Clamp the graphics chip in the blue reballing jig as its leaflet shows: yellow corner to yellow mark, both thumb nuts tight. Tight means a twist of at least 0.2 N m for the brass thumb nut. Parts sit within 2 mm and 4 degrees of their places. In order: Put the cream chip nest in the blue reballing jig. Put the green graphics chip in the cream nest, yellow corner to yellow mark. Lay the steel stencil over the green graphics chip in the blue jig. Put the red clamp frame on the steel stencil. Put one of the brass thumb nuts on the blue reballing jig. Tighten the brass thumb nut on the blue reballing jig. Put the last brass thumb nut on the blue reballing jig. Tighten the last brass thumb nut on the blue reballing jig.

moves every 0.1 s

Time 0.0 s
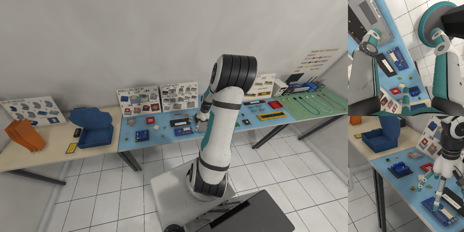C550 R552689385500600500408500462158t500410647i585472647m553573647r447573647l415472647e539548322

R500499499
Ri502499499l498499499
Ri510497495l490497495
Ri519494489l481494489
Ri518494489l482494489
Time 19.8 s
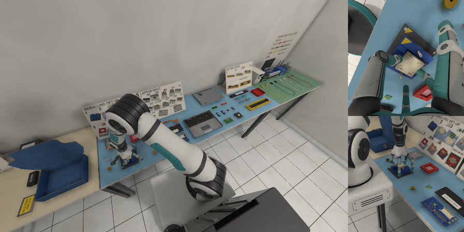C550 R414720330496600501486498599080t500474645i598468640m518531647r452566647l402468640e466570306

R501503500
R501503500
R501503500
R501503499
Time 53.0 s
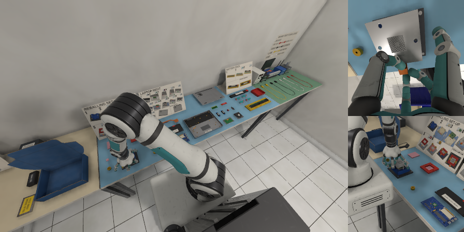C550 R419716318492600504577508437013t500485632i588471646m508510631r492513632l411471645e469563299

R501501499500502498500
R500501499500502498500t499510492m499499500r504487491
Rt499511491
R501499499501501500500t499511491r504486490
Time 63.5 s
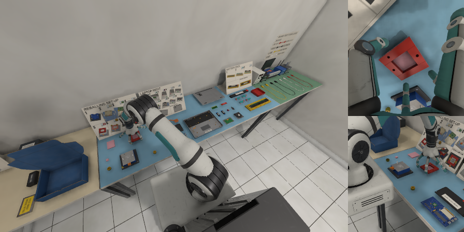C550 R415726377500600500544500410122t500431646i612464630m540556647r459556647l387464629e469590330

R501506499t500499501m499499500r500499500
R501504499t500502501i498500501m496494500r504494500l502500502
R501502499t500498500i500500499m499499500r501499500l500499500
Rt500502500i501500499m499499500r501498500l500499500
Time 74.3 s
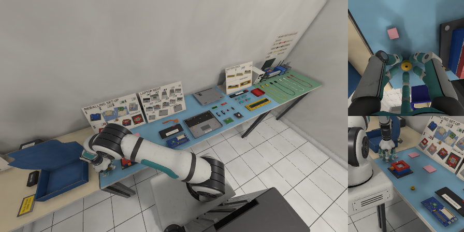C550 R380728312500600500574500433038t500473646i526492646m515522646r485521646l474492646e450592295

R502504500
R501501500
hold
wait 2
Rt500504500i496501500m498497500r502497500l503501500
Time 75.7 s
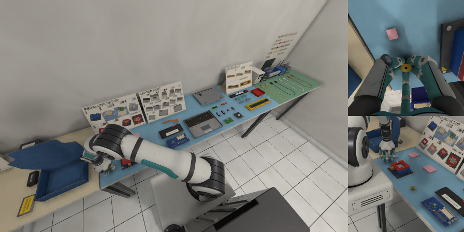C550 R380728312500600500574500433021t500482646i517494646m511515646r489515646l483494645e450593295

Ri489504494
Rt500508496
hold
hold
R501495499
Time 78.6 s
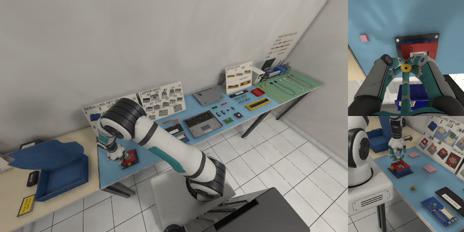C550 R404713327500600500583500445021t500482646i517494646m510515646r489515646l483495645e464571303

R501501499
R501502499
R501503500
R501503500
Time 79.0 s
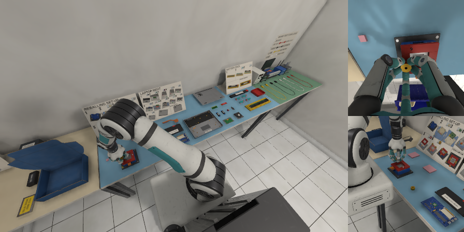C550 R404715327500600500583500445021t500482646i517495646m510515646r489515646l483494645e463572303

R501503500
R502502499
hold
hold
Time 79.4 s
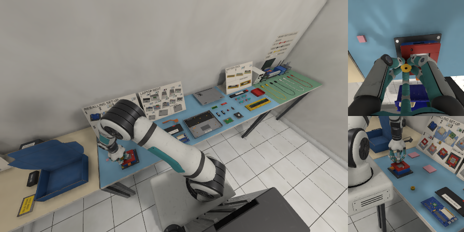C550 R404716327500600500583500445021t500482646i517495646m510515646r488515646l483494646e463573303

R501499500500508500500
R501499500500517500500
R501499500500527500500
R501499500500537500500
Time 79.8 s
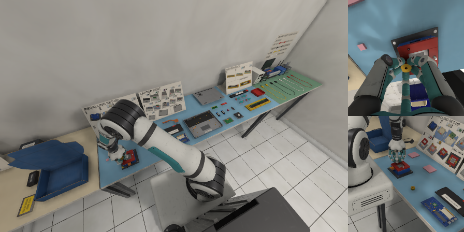C550 R404716327500600500567500426021t500482646i517495646m510515646r489515646l483495645e463573303

R501499500501544500500
R501499499501549500500
R501499499500551500500
R501499500500551500500
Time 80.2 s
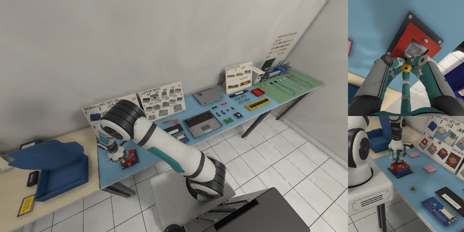C550 R404716327500600500500500400021t500482646i517494646m511515646r489515646l483495645e463573303

R501499500500551500500
R501499499500551500500
R501499500500551500500
R501499500500550500500
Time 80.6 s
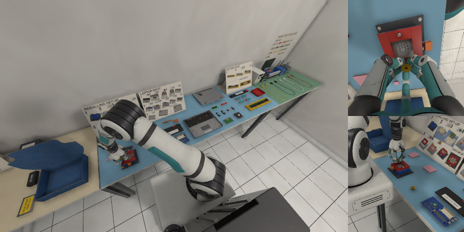C550 R404716327501600500429500429021t500482646i517494646m511515646r489515646l483495645e463573303

R501499500501550500500
R501499500501551500500
R501499500500551501500
R501499500500551501500
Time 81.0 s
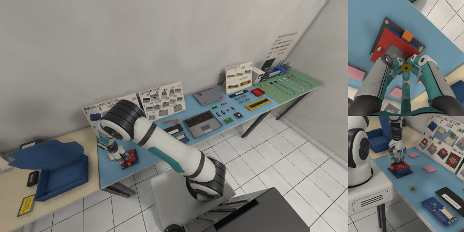C550 R404716327500600500400500499021t500482646i517494646m511515646r489515646l483495645e463573303

R501499500500551500500
R501499500500551500500
R501499500500551500500
R501499500500551500500
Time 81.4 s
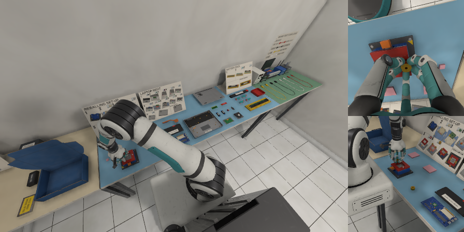C550 R404716327500600500422500563021t500482646i517494646m511515646r489515646l483495645e463573303

R501499500501551500500
R501499500501551500500t499509496m493492495l508501496
R501499500500551501500
R501499500500551501500
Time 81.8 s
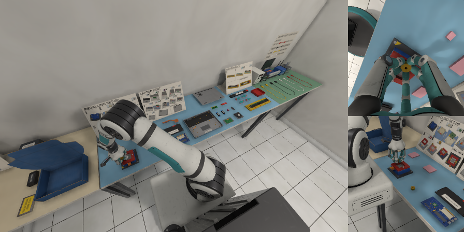C550 R404716327501600500490500600021t500482646i517494646m510515646r489515646l483494646e463573303

R501499500500551500500
R501500500500551500500
R501500500501551500500
R502499500501550500500
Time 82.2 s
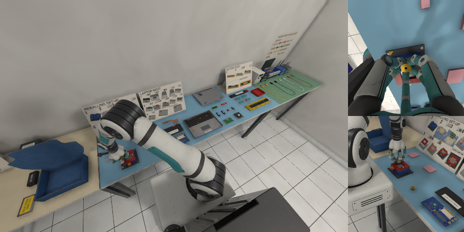C550 R404716327500600500571500571021t500482647i517494646m510515646r489515646l483494646e462573303

R502499500500550500500
R502500500500551500500
R501500500501546500500
R501499500501536500500
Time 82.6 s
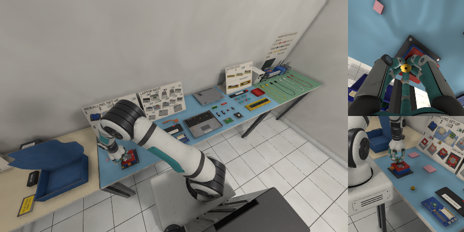C550 R404716327500600500600500503021t500482646i517494646m510515646r488515646l483494646e462573303

R502499500500523500500
hold
Rt499509495i491505495m495491495r509490494l509503496
hold
Rt499508495m496492495r508491494
Rt500504498i496502498m498496498r504495497l504501498
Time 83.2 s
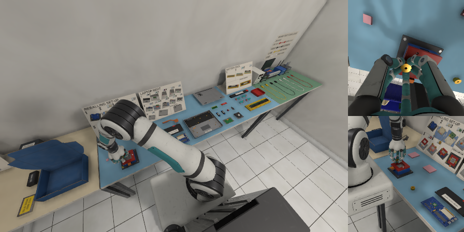C550 R404716327500600500598500483021t500482646i517495646m510515646r489515647l483495646e463573303

R502500500500497500500t500500501i499500500m499500500r500499500l500499500
R502500500500491500500t500499500i501500500m500501500r499500500l499500500
R501500499500485500500r500501500l499500500
R501500499500473500500t500499499i501500499m501501499r500501499
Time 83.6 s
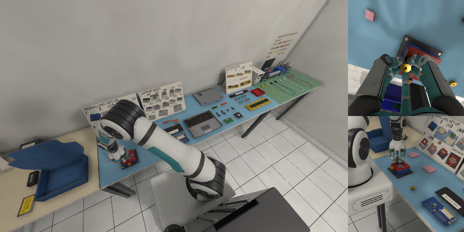C550 R404716327500600500600500491024t500481647i517494647m510516646r487516647l481494646e462573303

R501499499500458500500t500499500i502499500m502501500r500502500l499500500
R502499499500450500500t500496500i504498500m504503500r498504500l496499499
R502499500500449501500m503503500r498503500l496499499
R501498500500449501500m501502500
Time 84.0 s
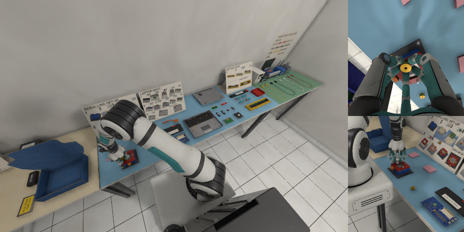C550 R404716327501600500585499553029t500478647i520493646m513518646r486518647l479493646e463573303

R501498500500448500500i502500500m501501500l499500501
R501499499500448500500
R501499499500448500500l500500501
R501499499500448500500
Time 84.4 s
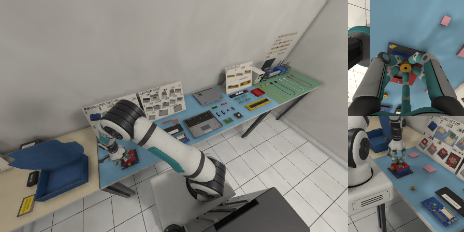C550 R404716327500600500521500598032t500476647i522493646m514520646r485519647l477493646e463573303

R501499500500449500500
R501499500500449500500
R502499500500448500500
R502499499500448500500
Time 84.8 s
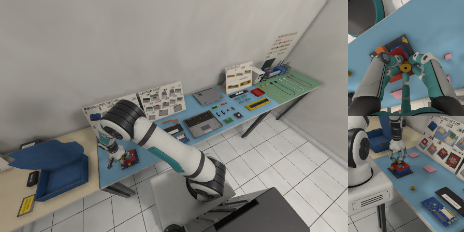C550 R404716327500600500437500577032t500476647i523493646m514520646r485519647l477492647e463573303

R501499499500448500500
R501499499500448500500
R501499500500449500500
R501499500500449500500
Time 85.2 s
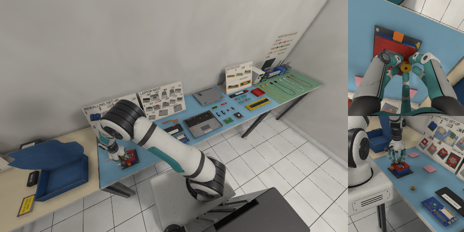C550 R404716327500600500400500509032t500476647i523493646m514520646r485519647l477492647e463573303

R501499500500448500500
R501498499500448500500
R501498499500448500500
R501499499500448500500
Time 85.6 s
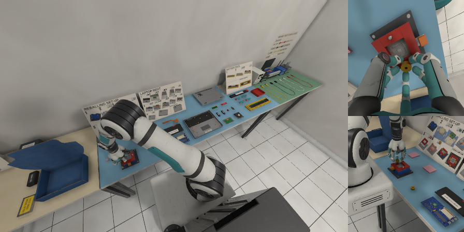C550 R404716327500600500425500434032t500476647i523493646m514520646r485519647l477492647e463573303

R502499500500449500500
R502499500500449500500
R501499500500448500500
R501499499500448500500
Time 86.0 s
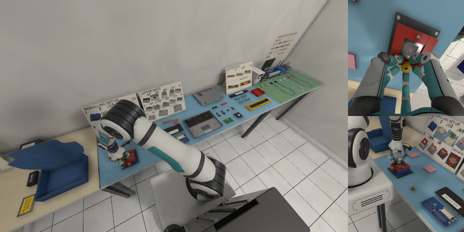C550 R404716327501600500495500400032t500476647i523493646m514520646r485519647l477492647e462573303

R501499499500448501500
R501499499500448501500
R501498500500452500500
R501498500500461500500
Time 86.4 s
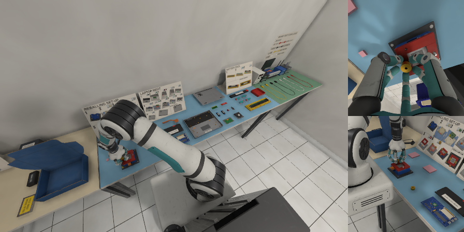C550 R404716327500600500566500425032t500476647i523493646m514520646r485519647l477492647e462573303

R501499500500473500500
R502499499500487500500
R502499499
hold
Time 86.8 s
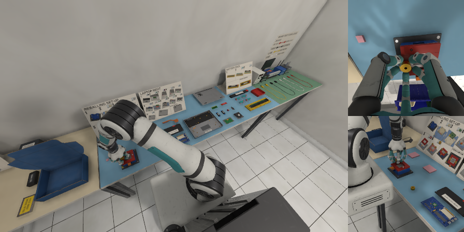C550 R404716327501600500583499444032t500476647i523493646m514520646r485519647l477492647e463573303

R501499500
Rt500503500i498500500m499498500r502498500l503501500
R501498500500503500500t500505500i496501500m498497500r503496500l505502500
R501498499500507500500t500505500m498497500
R501498499500512501500t500505500i496501500m498496500r503496500l505502500
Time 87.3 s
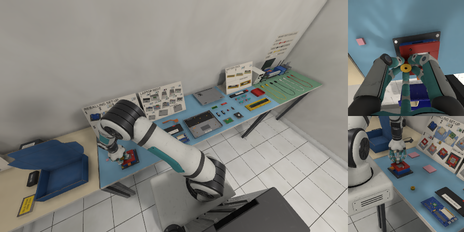C550 R404716327500600500578499438025t500481647i519494646m512517646r488516647l481494647e463573303

R501499500500521501500i496501500m498496500r503496500l504501500
R501499500500536500500t500500499m499498500
R501499500500548500500t500504498i497501498m497497498r503495497l505501497
R501500500500552500500t500507496i493503495m494493495r505492494l509503494
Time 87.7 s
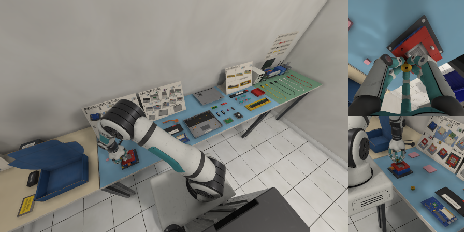C550 R404716327500600500530500405022t500482647i518494646m512516647r489515647l483495647e463573303

R501500500500552500500t500510495i489504493m492491493r507489492l512504493
R501499499500551500500i490504494r506489493l511503494
R501498499500551500500
R501498499500552500500t500508496l510503495
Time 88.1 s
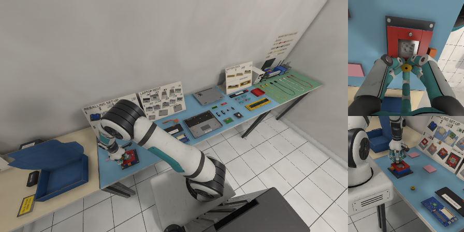C550 R404716327500600500462500408021t500482646i517494646m512516646r490515646l484494646e463573303

R501498499500552500500
R501498499500552500500
R501498500500552501500
R501499500500551501500
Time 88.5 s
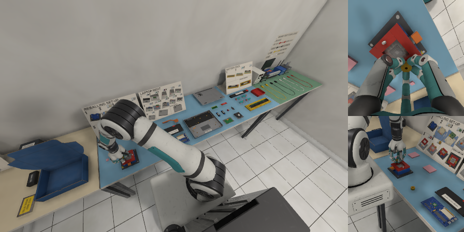C550 R404716327499600500404499472021t500482646i517494646m511515646r490515646l484494646e463573303

R500499500500550500500
R500498500500550500500l509505494
R500498500500551500500
R500499500500552501500
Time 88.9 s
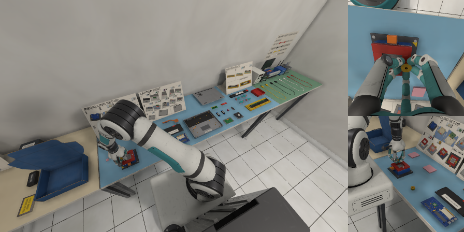C550 R404716327500600500408500539021t500482646i517494645m511515646r490514646l484494646e462573303

R500498500500552501500
R500498500500552501500
R500499500500552501500
R500498500500552501500
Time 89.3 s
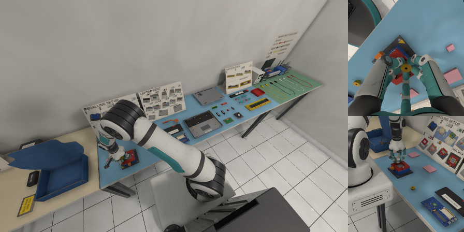C550 R404716327500600500474499596021t500482646i517494645m511515646r489514646l483494646e462573303

R500498500500552500500
R500498500500552500500
R500498500500552501500
R501498501500552501500i491503496m494491495r506490494l510505495
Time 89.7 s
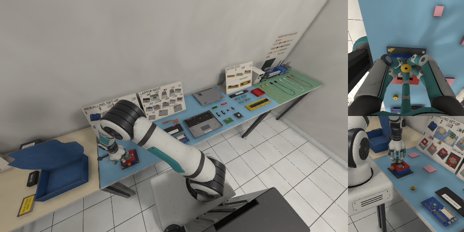C550 R404716327500600500551500586021t500482646i517494645m511516646r489515646l483494646e462573303

R501498501500552501500
R501499500500552500500
R501499500500552500500
R501499500500550500500
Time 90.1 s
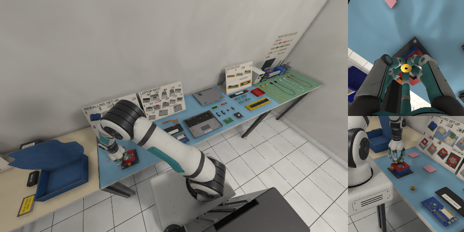C550 R404717327500600500597500523021t500482646i517494646m511516646r489515646l483495646e462573303

R501499500500543500500
R501499500500533500500
R501499500500519500500
hold
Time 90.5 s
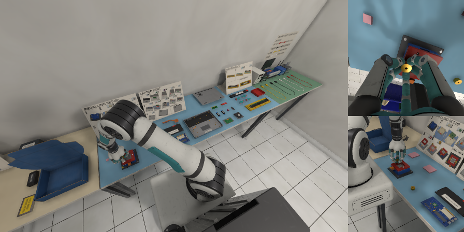C550 R404717327500600500598500482021t500482646i517494646m511516646r489515646l483495646e462573303

hold
R501498500501498501500t500507497i493502497m495492496r505492496l508504496
R501498500501495501500t500503499i497501499m498497499r502497499l503501499
R501499500500489500500t500499500i500499500m501500500r500500499l499500500
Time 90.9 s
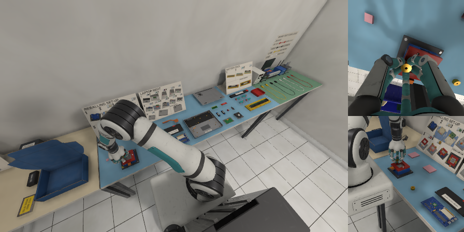C550 R404716327499600500599501488022t500482647i517495646m511516646r489515647l483494647e463573303

R501499500500482500500i500499500r500500499
R501499500500468500500t500499499i501499499m501500499r500501499
R502499500500455500500t500499500m501501500l499500500
R502499500500449500500t500497500i503499500m501502500r500502500l498500499
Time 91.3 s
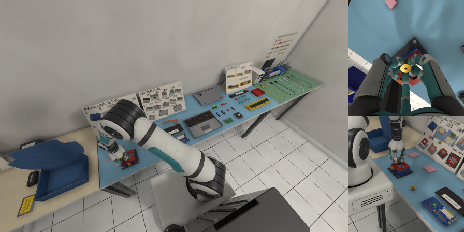C550 R404716327500600500595500533025t500481646i518494646m512517646r487517646l481493647e463573303

R502499500500448500500t500496500i504499500m502503500r499503500l497500499
R501499499500448500500i503499500m501501500r499503500
R501499499500448500500r499501500
R501499499501448500500t500499500
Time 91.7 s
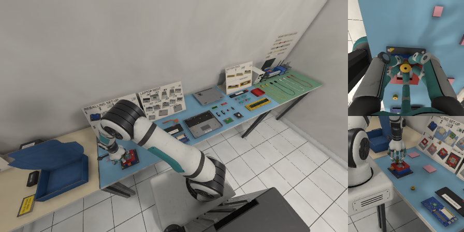C550 R404716327500600500533500594031t500477646i522493645m514518646r486519646l478493646e463573303

R501499500501449500500i501500500m500501500r499500500l499500500
R501498499500449500500t500499501i501500501l499500501
R502498500500448500500
R502499500500448500500m501501501
